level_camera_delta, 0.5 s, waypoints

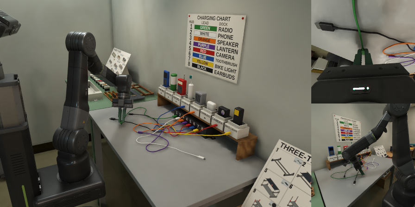R -183 578 1246, -5 90 -43, 99 0 -11, 9. Base. Camera 610, 0 36 93, 100 -1 0

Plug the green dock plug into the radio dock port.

R541397480499449500491 B500500500
